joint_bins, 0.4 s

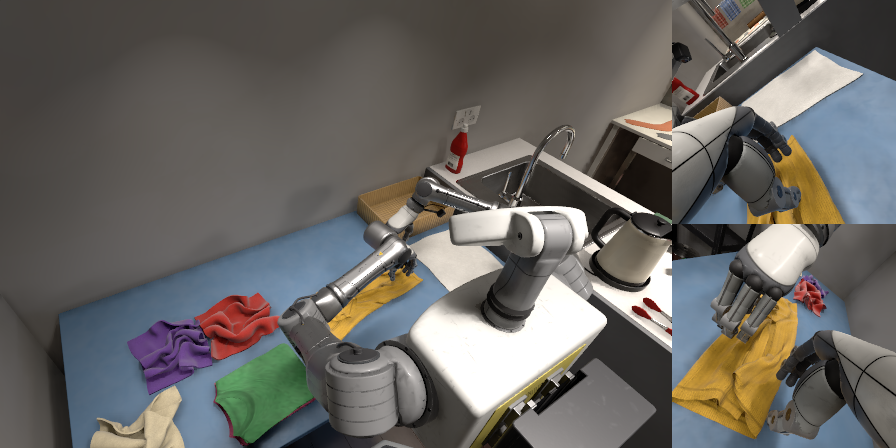R joints 39 57 -38 91 98 -73 -61, 615 -319 100, 0 -3 -100, 2 100 -3, 41, tips 14 22 134, 25 79 135, 7 79 135, -11 80 131. L joints 52 2 -61 90 51 -68 -5, 500 -242 100, -1 1 -100, -3 100 1, 41, tips 14 -22 134, 25 -80 135, 7 -80 135, -11 -80 131. Torso joints 796. Base. Camera -120 446 1081, 63 -42 -66, -52 -85 5

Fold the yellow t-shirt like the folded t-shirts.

127 112 126 103 132 127 99 100 128 128 128 128 128 128 128 128 128 128 128 128 148 109 98 78 142 176 131 102 128 128 128 128 128 128 128 128 128 128 128 128 127 128 128 128
